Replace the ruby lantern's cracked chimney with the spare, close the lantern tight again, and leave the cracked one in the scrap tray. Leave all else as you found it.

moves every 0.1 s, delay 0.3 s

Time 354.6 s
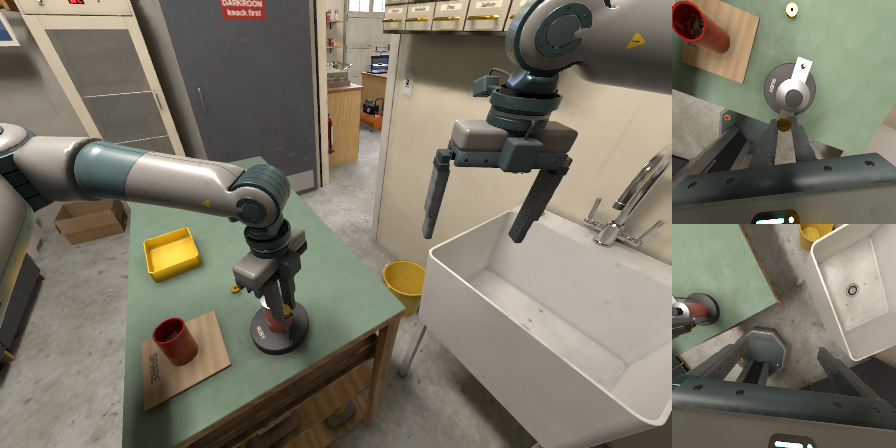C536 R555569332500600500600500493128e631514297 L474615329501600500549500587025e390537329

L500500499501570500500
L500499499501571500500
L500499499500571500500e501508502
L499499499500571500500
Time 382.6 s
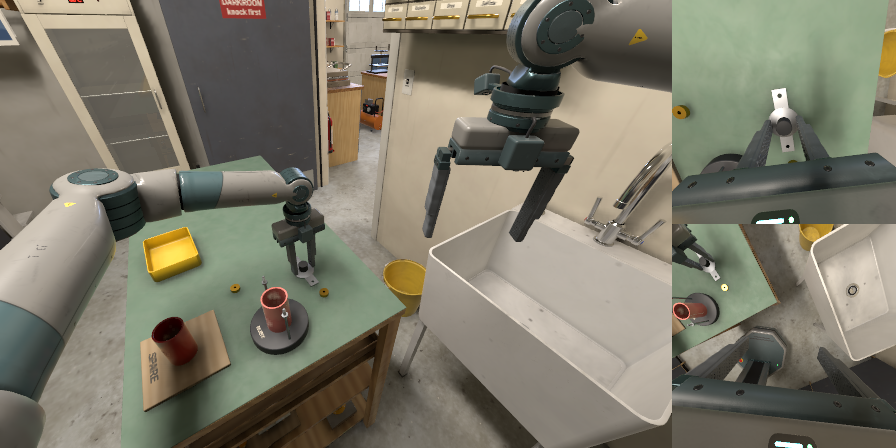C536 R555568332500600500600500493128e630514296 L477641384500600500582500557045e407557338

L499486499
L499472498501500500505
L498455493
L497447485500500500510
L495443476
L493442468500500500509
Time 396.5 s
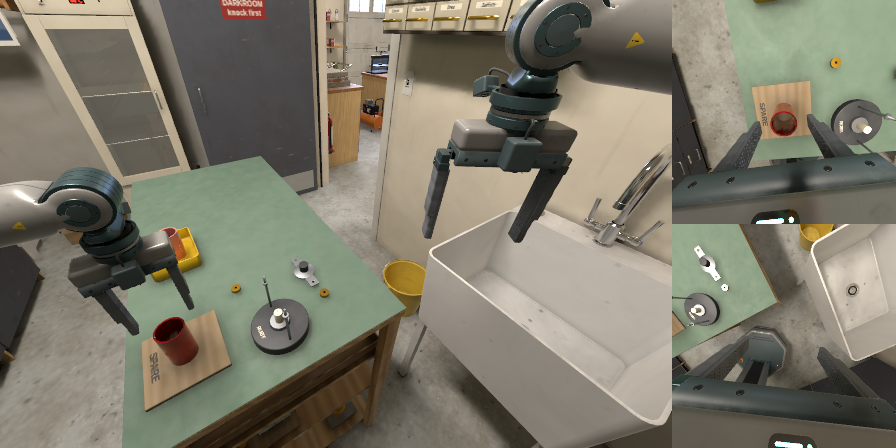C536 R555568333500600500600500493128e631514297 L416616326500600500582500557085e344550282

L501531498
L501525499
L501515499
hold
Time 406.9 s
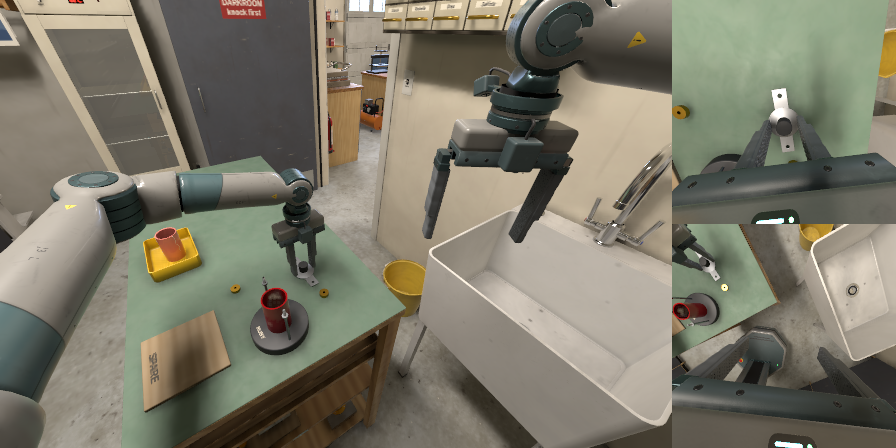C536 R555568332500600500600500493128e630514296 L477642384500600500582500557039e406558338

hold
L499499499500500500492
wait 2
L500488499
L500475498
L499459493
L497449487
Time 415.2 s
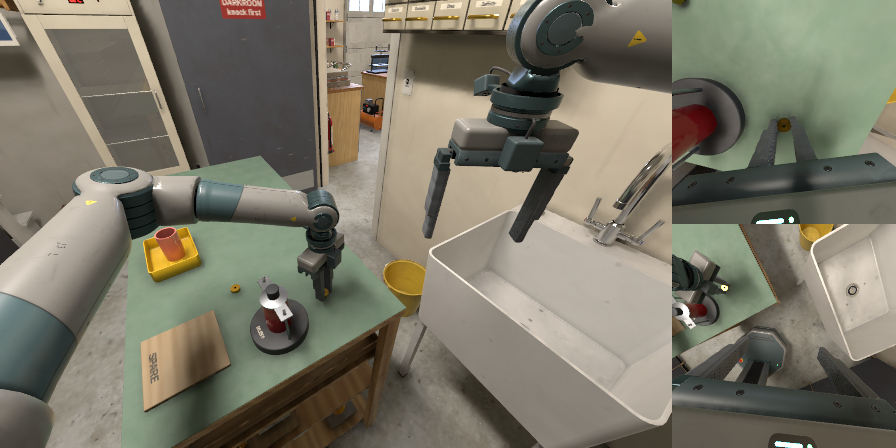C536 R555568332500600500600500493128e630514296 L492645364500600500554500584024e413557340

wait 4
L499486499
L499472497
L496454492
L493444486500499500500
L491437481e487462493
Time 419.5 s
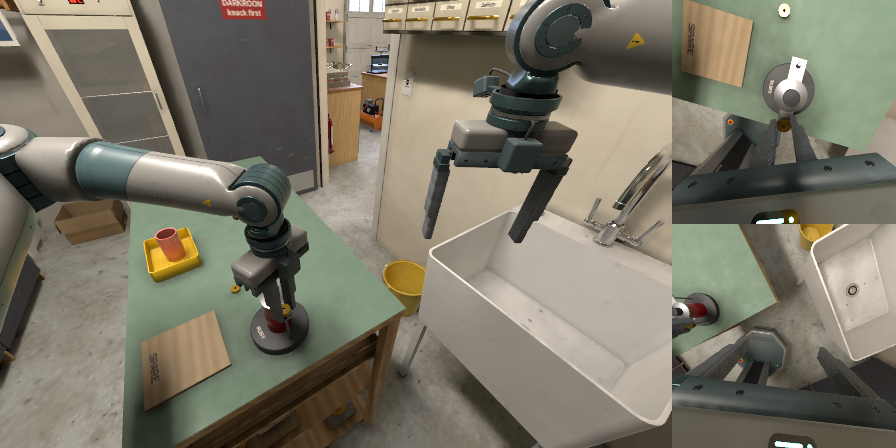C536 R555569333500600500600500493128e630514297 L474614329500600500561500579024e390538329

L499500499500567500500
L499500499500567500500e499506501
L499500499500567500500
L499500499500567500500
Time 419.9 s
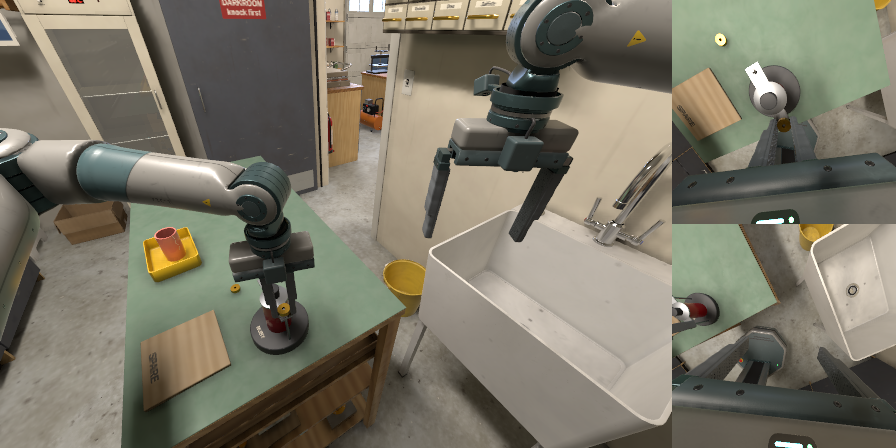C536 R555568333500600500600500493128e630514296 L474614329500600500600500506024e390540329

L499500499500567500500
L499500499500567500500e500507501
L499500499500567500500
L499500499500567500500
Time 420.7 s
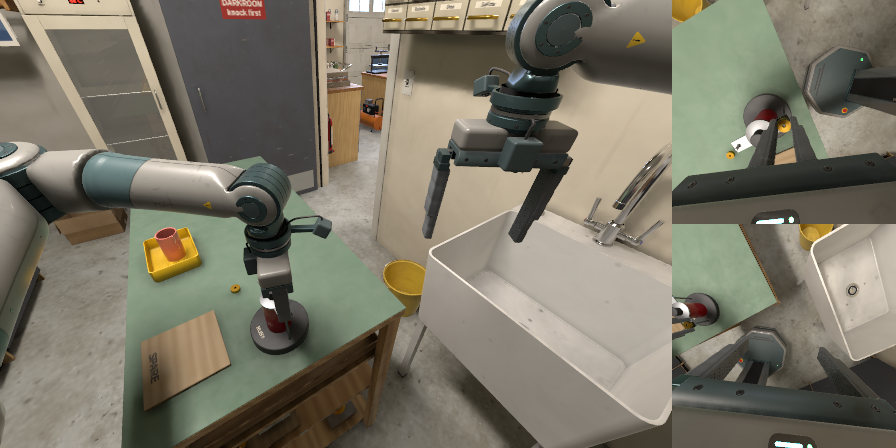C536 R555568333500600500600500493128e630514297 L474614329500600500506500400024e390545330

L499500499500567500500e499504500
L499500499500567500500
L499500499500567500500
L499500499500567500500
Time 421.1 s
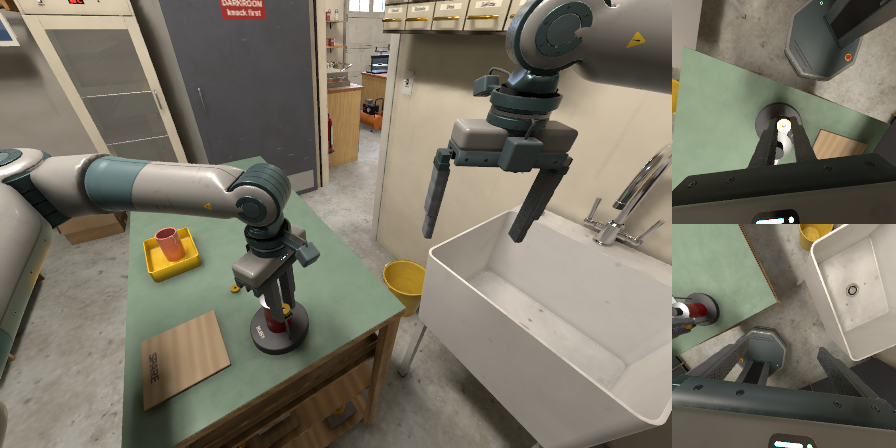C536 R555568333500600500600500493128e630514297 L474614329500600500434500425024e390547330

L499500499500567500500e500507501
L499500499500567500500
L499500499500567500500
L499500499500568500500e501506501
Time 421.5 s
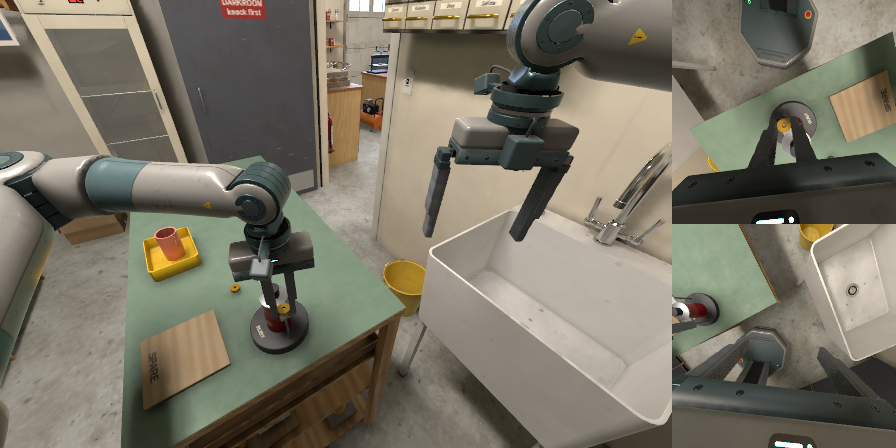C536 R555568333500600500600500493128e630514296 L474614329500600500400500494024e389548330

L499500499500568500500
L499500499500567500500
L499500499500563500500e499504500
L499500499500545500500
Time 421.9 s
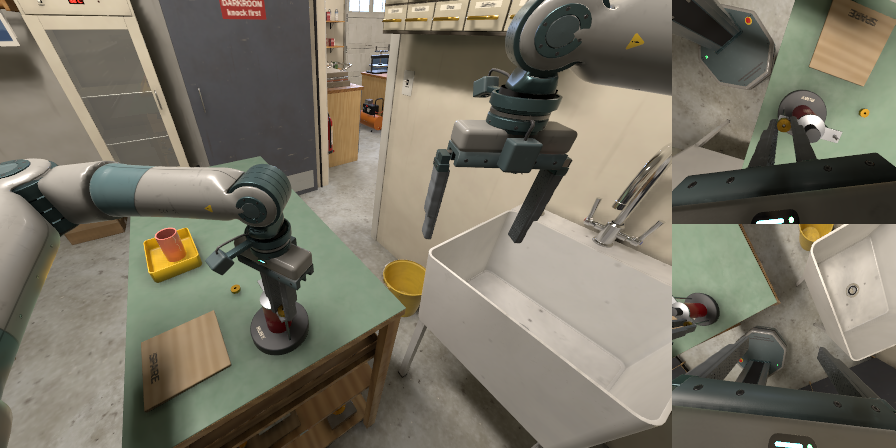C536 R555569333500600500600500493128e630515297 L474615329500600500426500567024e390551331

L499500499500524500500
hold
L499500499500502500500
hold
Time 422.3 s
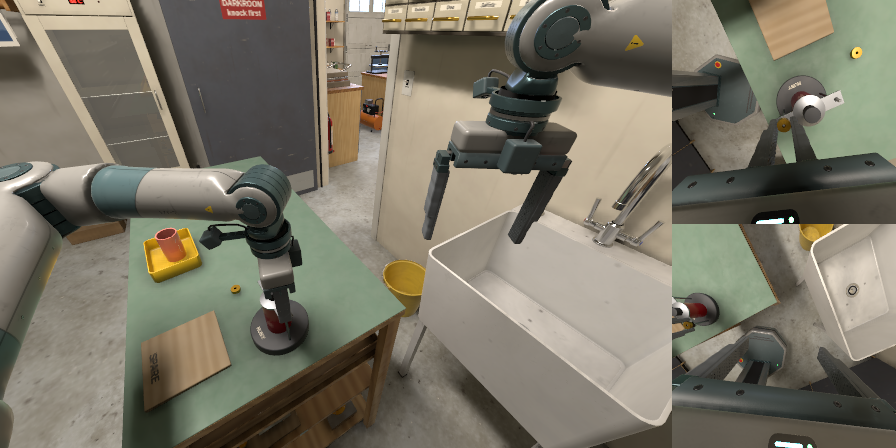C536 R555569333500600500600500493128e630514297 L474615329500600500473500596024e390551331

hold
hold
L499500499500478500510
L499500499500457500507
L500499499500440500500e500497500
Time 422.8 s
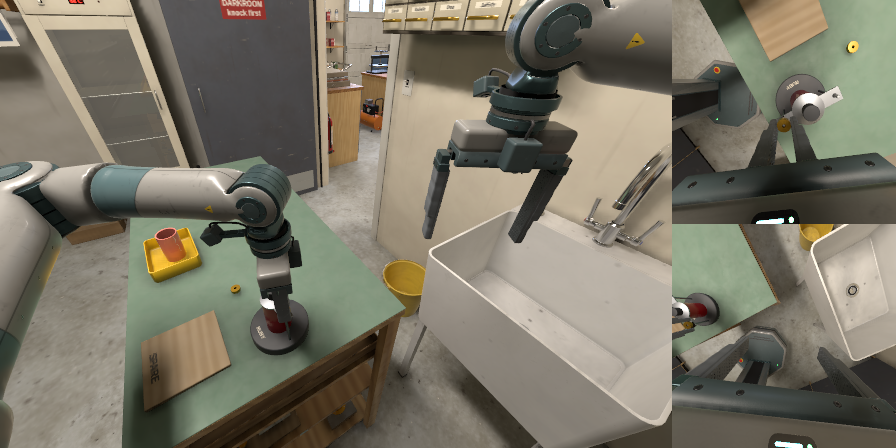C536 R555569333500600500600500493128e630514297 L474615329500600500477500597024e390551331

L500499499500435500500
L501498499500434500500
L500499499500434500500e500496500
L500499499500434500500
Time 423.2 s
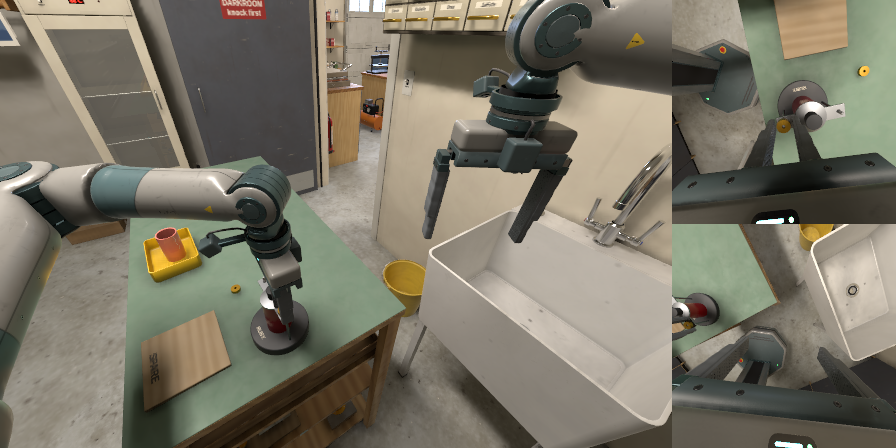C536 R555569333500600500600500493128e631514296 L474615329500600500434500575031e390550331

L500499499500434500500e498493499
L500500499500434500500
L500499499500434500500
L500498499500434500500
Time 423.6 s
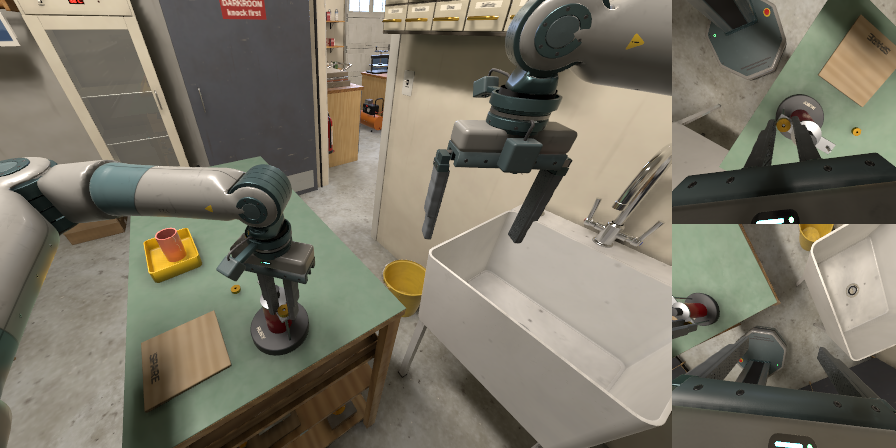C536 R555569333500600500600500493128e630514297 L474615329500600500402500518031e390549331

L500499499500434500500e500495500
L499499499500434500500
L499499499500434500500
L500500499501434500500e498494499
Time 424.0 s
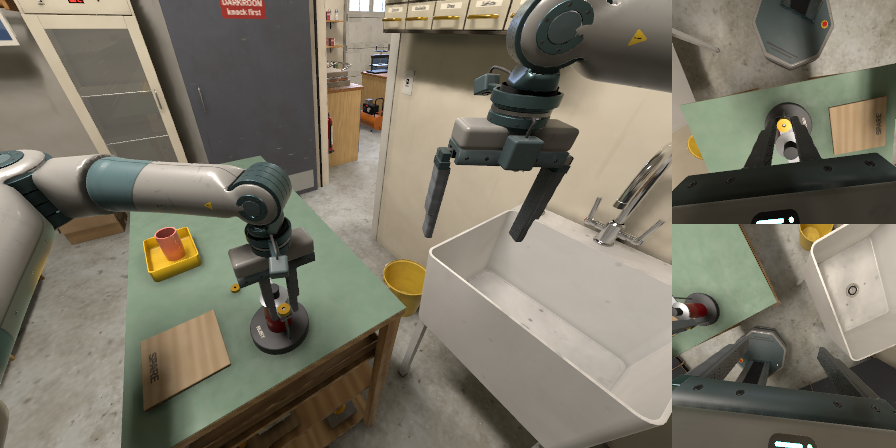C536 R555568333500600500600500493128e630514296 L474614329500600500417500444031e390547330

L500499499501434500500
L500499499501434500500
L500499498500434500500
L500499499500434500500e501495500
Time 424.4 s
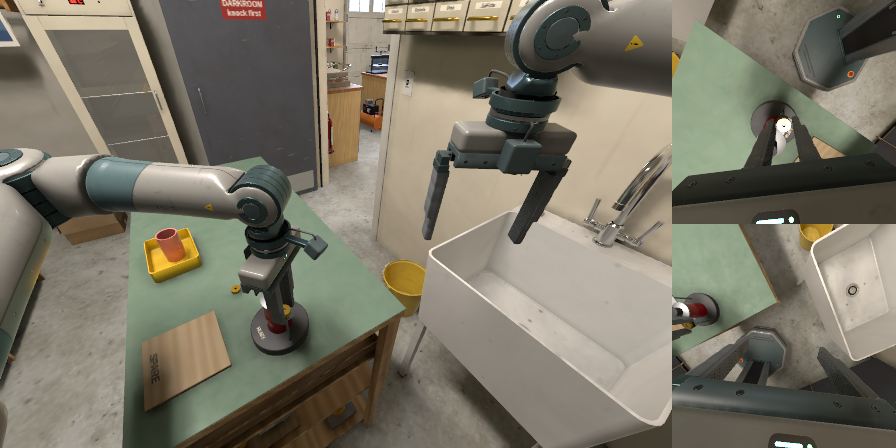C536 R555569333500600500600500493128e631515297 L474615329500600500481500402031e390546330

L500499499500434500500
L500499499500434500500
L500500499500434500500e500494499
L499499499500434500500
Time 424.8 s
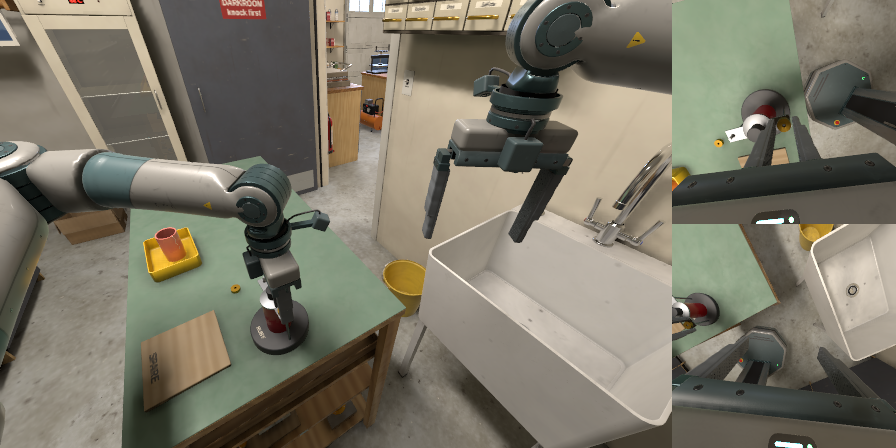C536 R555569333500600500600500493128e630514297 L474615329500600500563500422031e390543330

L499499499500434500500
L500498499500434500500
L500499498500434500500e502495500
L500499499500434500500
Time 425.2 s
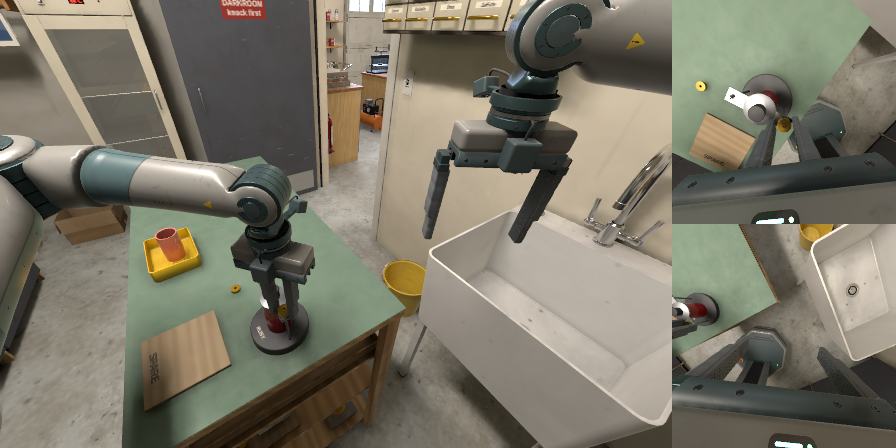C536 R555569333500600500600500493128e630514296 L474615329500600500598500479031e390541330

L500500499500437500500
L500500499500455500500
L500499499500480500488e503497500
L500499499500515500500
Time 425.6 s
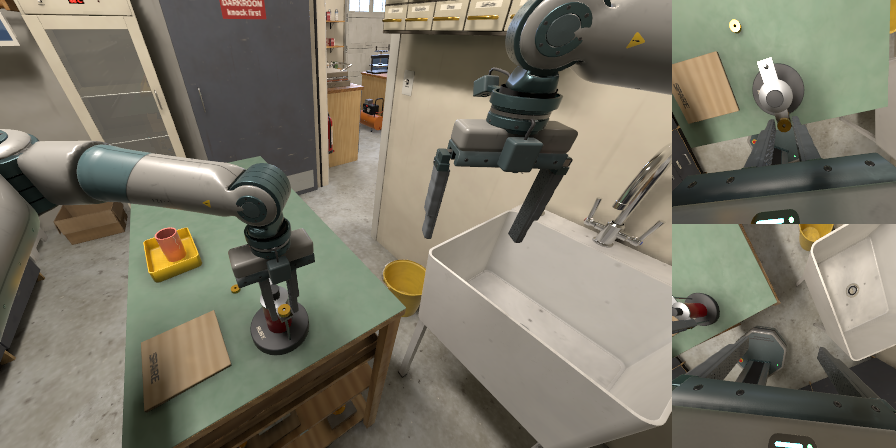C536 R555569333500600500600500493128e630514297 L474615329500600500579500561031e390539329

L500499499500544500500
L500499499500562500500e499505501
L500499499501569500500
L499499499501571500493
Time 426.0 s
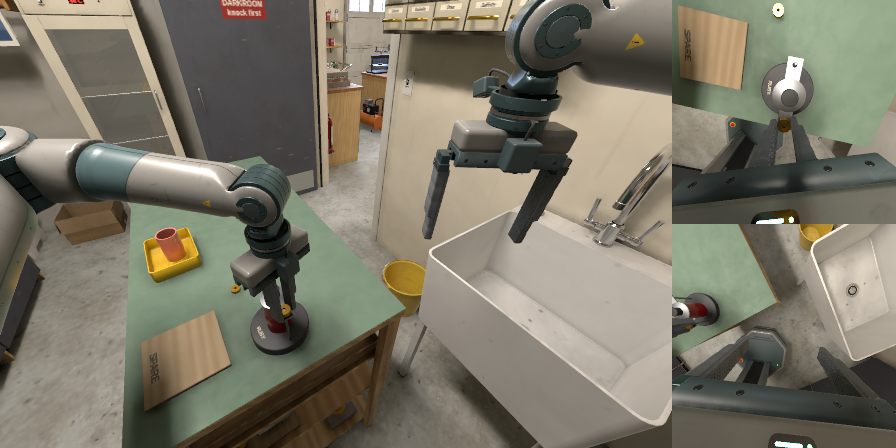C536 R555569333500600500600500493128e630514297 L474615329500600500568500574024e390539329

L499499499500571500504
L499499499500571500500e500508501
L499499499500571500500
L499499499500571500500
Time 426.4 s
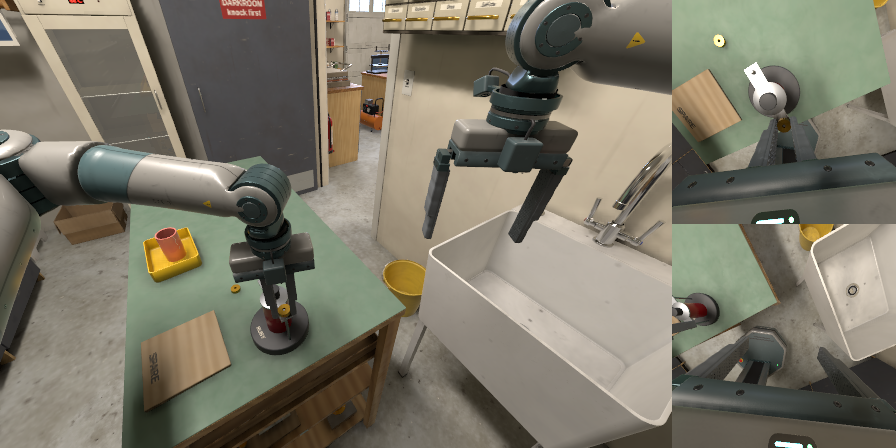C536 R555569333500600500600500493128e630514296 L474615329500600500600500503024e390541330

L499499499500571500500e500506501
L499499499500571500500
L499499499500571500500
L499499499500571500500e498505500
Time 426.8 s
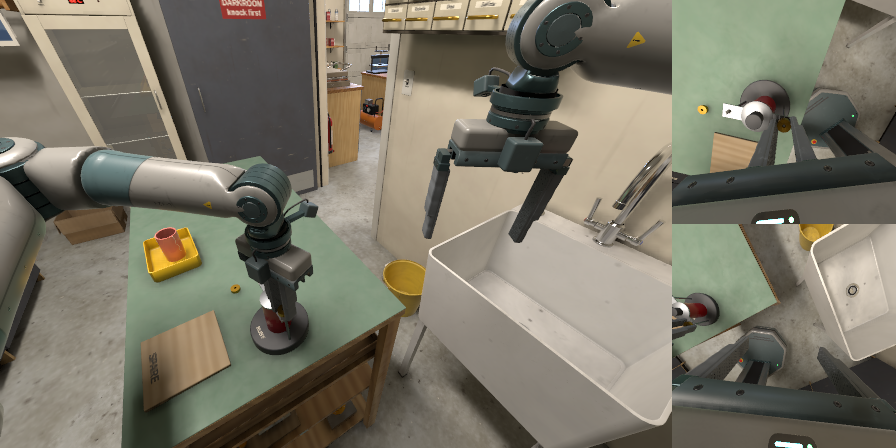C536 R555568332500600500600500493128e630514296 L474615329500600500577500436024e390543330

L499499499500571500500
L499499499500571500500
L499499499500571500500
L499499499500571500500e500506501
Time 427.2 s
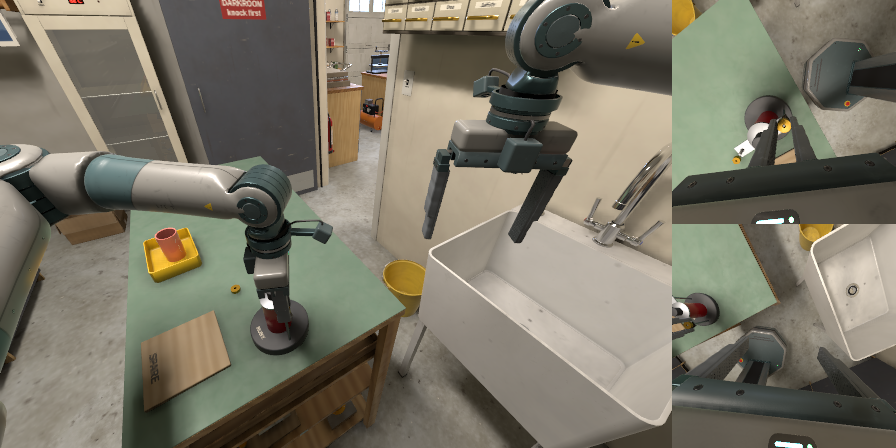C536 R555569333500600500600500493128e630514297 L474615329500600500504500400024e390545330

L499499499500571500500
L499499499500571500500
L499499499500571500500e501506501
L499499500500571500500
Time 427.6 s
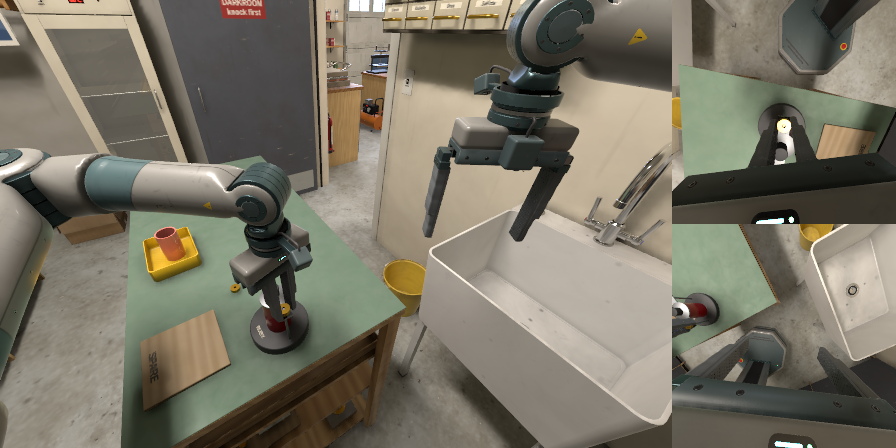C536 R555568333500600500600500493128e630514296 L474614329500600500429500430024e390547330

L499499500500571500500
L499499500500571500500e499504500
L499499500500571500500
L499499499500571500500
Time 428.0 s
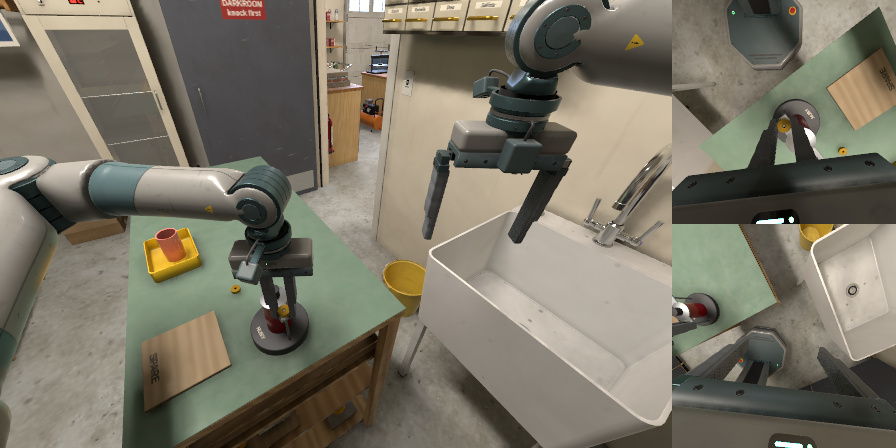C536 R555569333500600500600500493128e630515297 L474616329500600500401500516024e390550331

L499499499500567500500
L500499499500548500500
hold
L500499499500509500500
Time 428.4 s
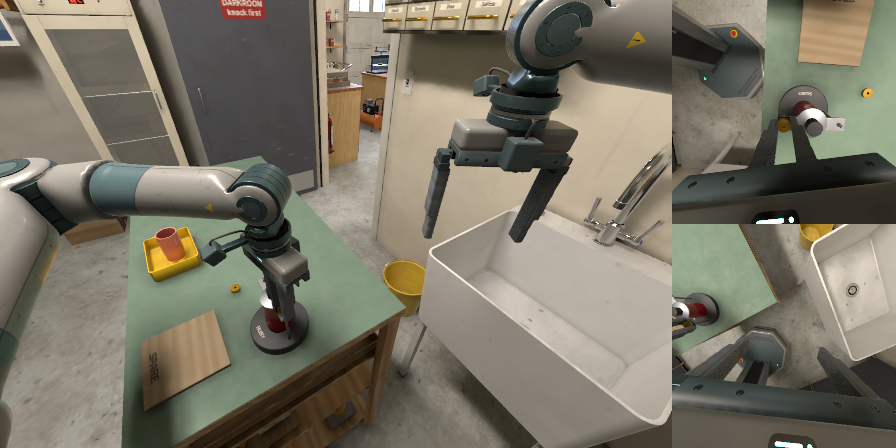C536 R555568333500600500600500493128e630514297 L474614329500600500445500584024e390551331

hold
hold
hold
L500499499500477500510e500496500
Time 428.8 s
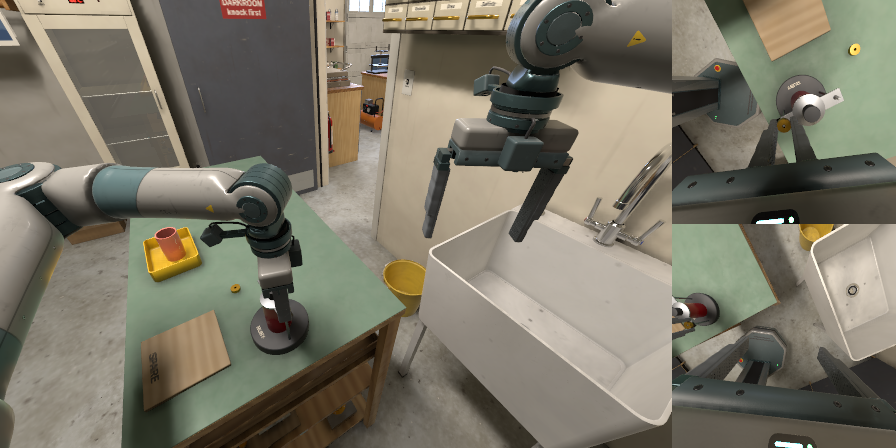C536 R555568333500600500600500493128e630514296 L474615329500600500474500597024e390552331

L500499499500454500507
L500499499500435500500
L499499499500430500500e499496499
L499499499500429500500
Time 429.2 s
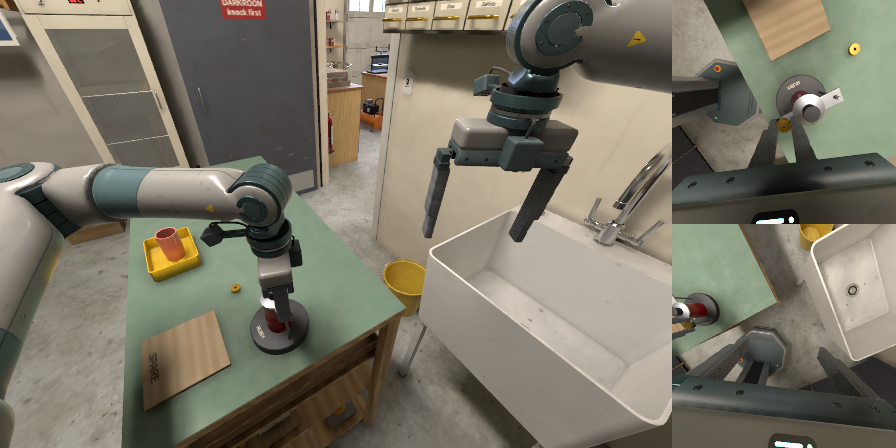C536 R555568333500600500600500493128e630514297 L474615329500600500463500593034e390551331

L499499499500429500500e500494499
L500499499500429500500
L500499499500429500500
L500499499500429500500e499494499
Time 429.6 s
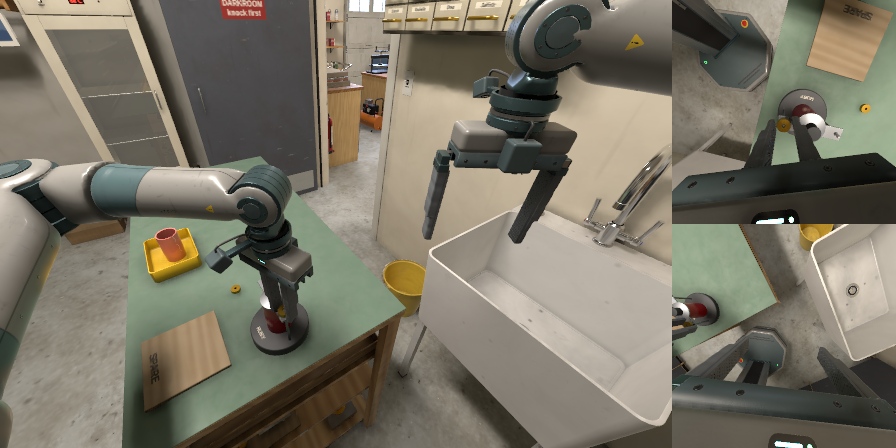C536 R555569333500600500600500493128e631514297 L474615329500600500407500537031e390550331

L500499499500429500500
L500499499501429500500
L500500498500429500500
L500500499500430500500e499494499
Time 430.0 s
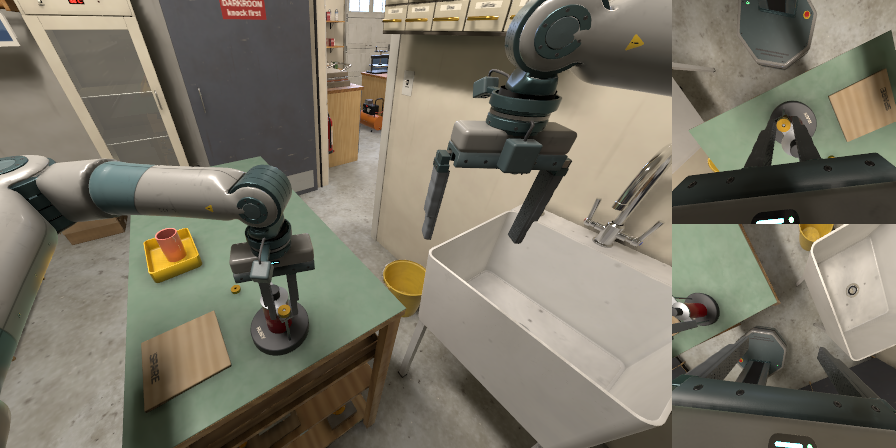C536 R555569333500600500600500493128e631514297 L474615329500600500410500457031e390547330

L500499499500430500500
L500499499500429500500
L500499499500429500500
L499499499500429500500e500495499
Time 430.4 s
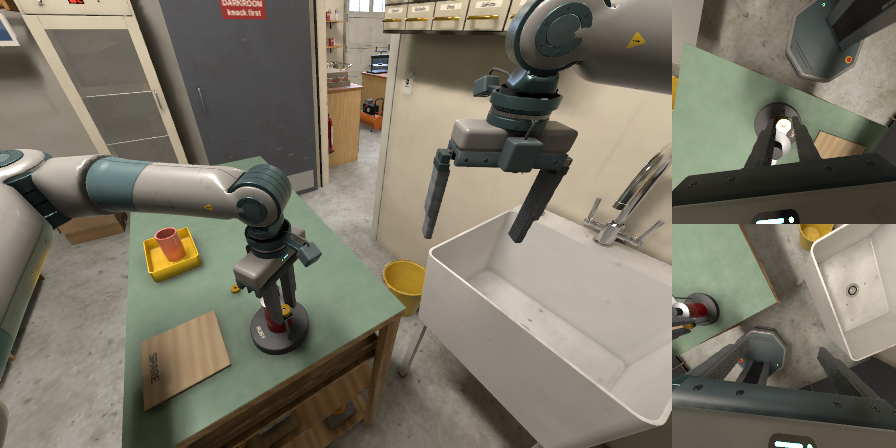C536 R555568333500600500600500493128e630514296 L474615329500600500471500404031e390545330

L499499499501429500500
L500499499501429500500
L500499499500429500500e502495500
L500499499500429500500
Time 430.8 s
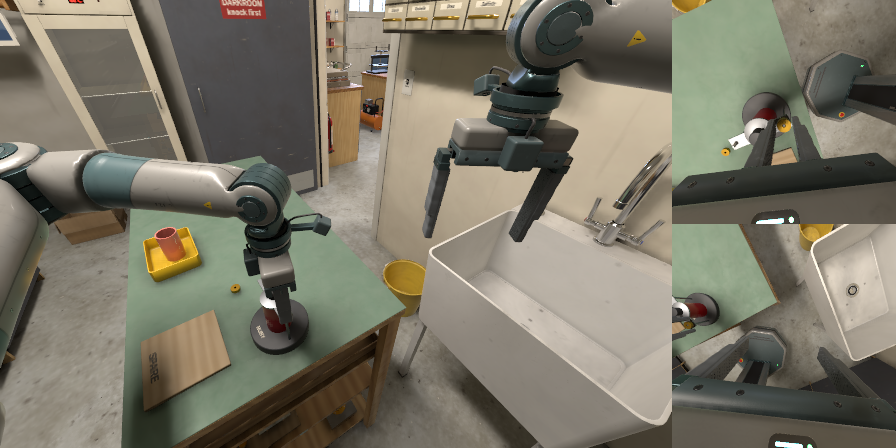C536 R555568333500600500600500493128e630514296 L474615329500600499542500409031e390544330

L499499499500429500500e501492499
L500500499500429500500
L500499499500429500500
L500499499500429500500e502495500
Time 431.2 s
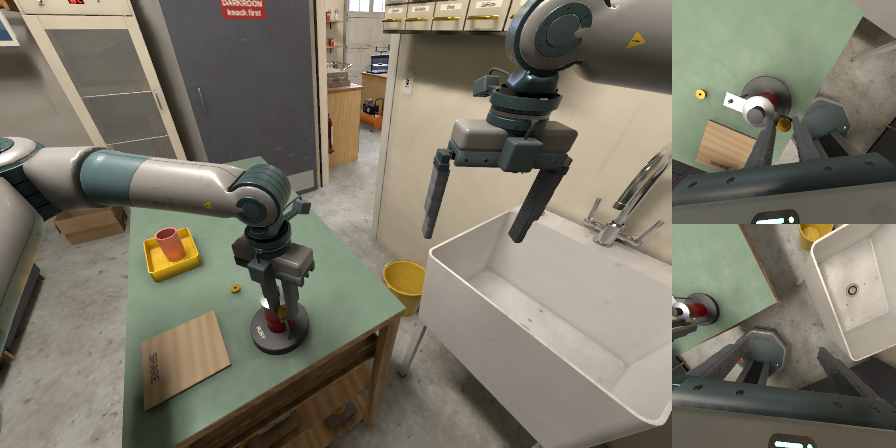C536 R555569333500600500600500493128e630514297 L474615329500600500598500481031e390542330

L500499499500433500500
L500499498500453500500
L500499498500479500488
L499499499500515500500e501501500
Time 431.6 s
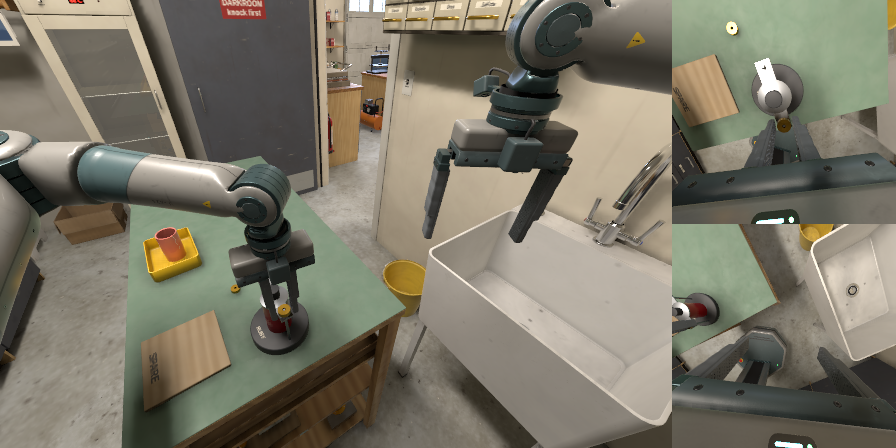C536 R555569333500600500600500493128e630514297 L474615329500600500580500559031e390539329

L499499499500543500500
L499499499500562500500
L499499499500569500494e500506501
L499499499500571500500
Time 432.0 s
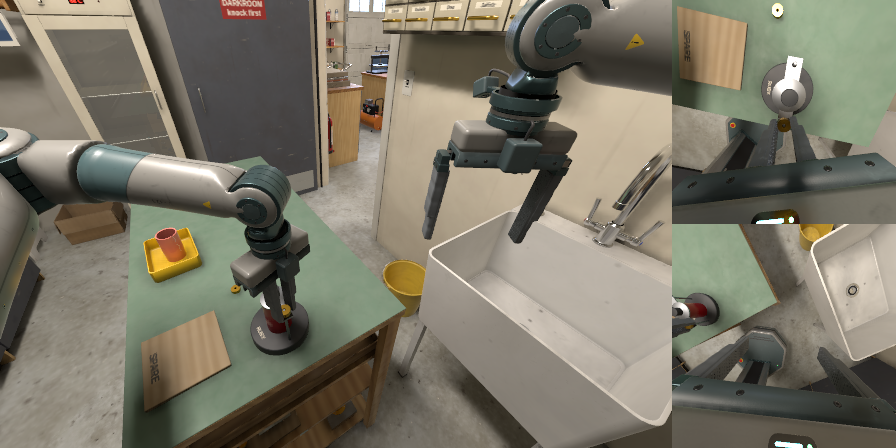C536 R555569333500600500600500493128e630514297 L474615329500600500563500577024e390539329

L499499499500571500500
L499499499500571500500
L499499499500571500500e501506501
L499499499500571500500
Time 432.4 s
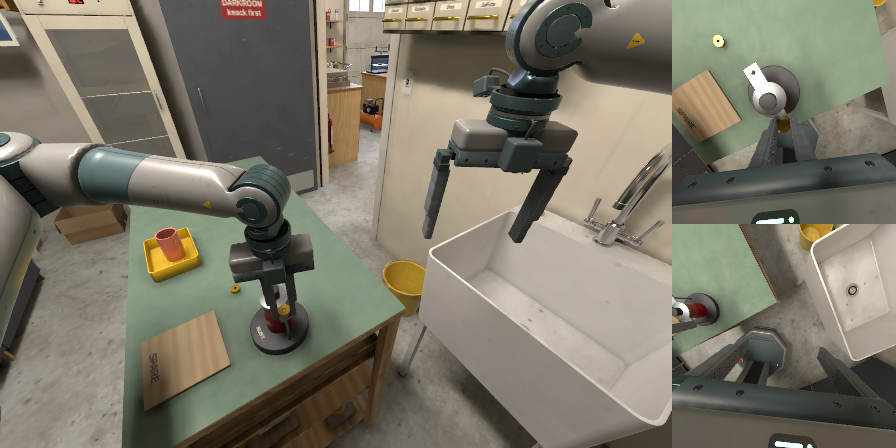C536 R555569333500600500600500493128e630514296 L474615329500600500600500502024e390541330

L499499499500571500500
L499499499500571500500e500508501
L499499499500571500500
L499499499500571500500e498504500
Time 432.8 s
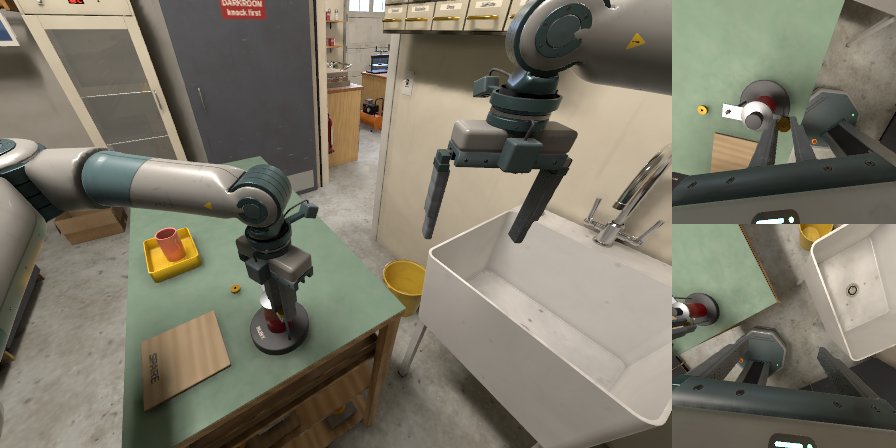C536 R555569332500600500600500493128e630514296 L474615329500600500576500435024e390543330

L499499499500571500500
L499499499500571500500
L499499499500571500500
L499499499500571500500e500507501
